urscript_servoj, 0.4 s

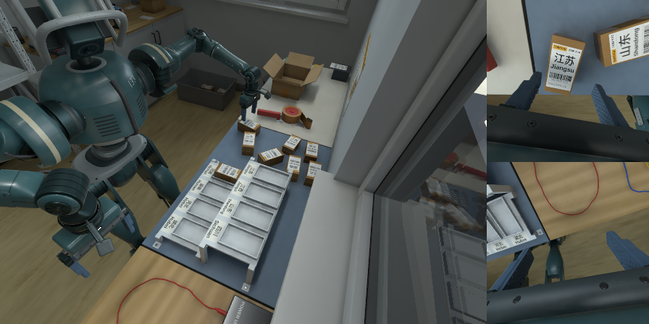R joints -24 126 27 119 -62 73 -139, 376 -298 1070, 0 0 -100, 0 -100 0, 110. L joints 87 105 -103 106 -94 75 -5, 273 548 895, -1 0 -100, -10 -99 0, 76. Torso joints 414. Base. Camera 737 -373 1617, -32 62 -72, 86 50 5
servoj([-0.4249, 2.2018, 0.4719, 2.0726, -1.0746, 1.2788, -2.4334]) # right
rq_move(0) # right
servoj([1.5135, 1.8359, -1.8029, 1.8483, -1.6393, 1.3032, -0.0817]) # left
rq_move(79) # left
set_torso([0.414])
set_base([0.000, 0.000, 0.0000])

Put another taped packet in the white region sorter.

servoj([1.4969, 1.8290, -1.8232, 1.8329, -1.6493, 1.2644, -0.0962]) # left
